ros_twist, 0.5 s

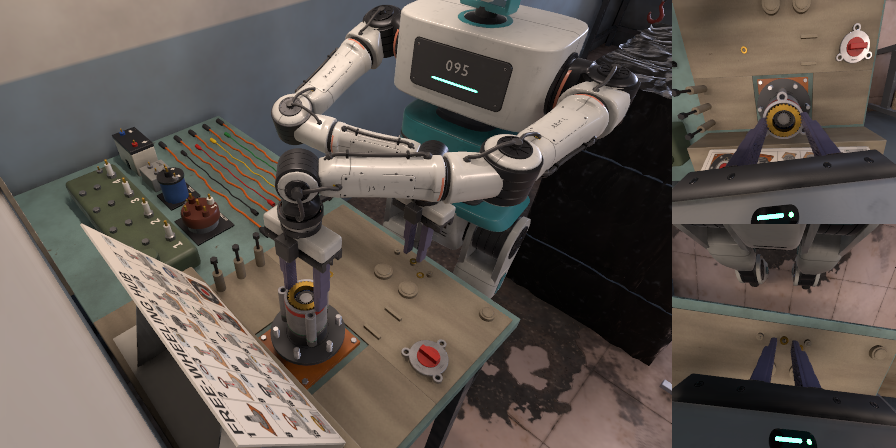R 253 34 849, 0 0 -100, 10 100 0, 27. L 574 -7 970, 0 0 -100, 0 100 0, 64. Base. Camera 919 358 1602, -56 -47 -68, -65 76 1

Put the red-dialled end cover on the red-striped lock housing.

right_twist: {linear: {x: 0.000, y: 0.000, z: 0.000}, angular: {x: 0.00, y: 0.00, z: 0.00}}
right_gripper: {position: 0.027}
left_twist: {linear: {x: 0.000, y: 0.000, z: 0.000}, angular: {x: 0.00, y: 0.00, z: 0.00}}
left_gripper: {position: 0.079}
cmd_vel: {linear: {x: 0.000, y: 0.000}, angular: {z: 0.000}}
